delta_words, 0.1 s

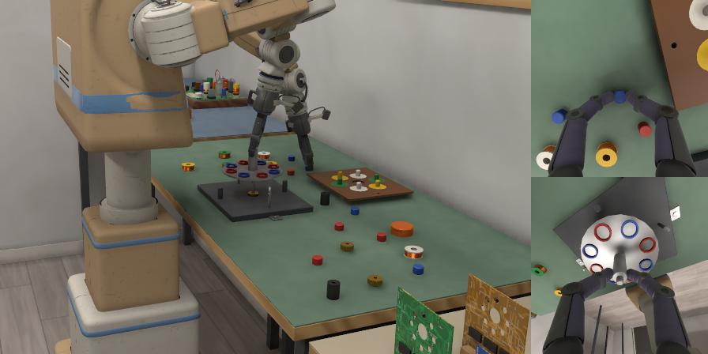R -16 417 1567, -21 98 2, -12 0 -99, 16, tips 0 -16 146, 0 17 146. L 134 524 1832, 26 97 4, 14 0 -99, 14, tips 0 17 146, 0 -14 146. Base. Camera 543, 1 30 96, 100 -3 0

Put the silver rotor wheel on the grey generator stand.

R right 1 up 2 near 1 tipaway 0 close 15t500513494i500481492 L right 0 tipaway 0 close 14t500488495i500518493
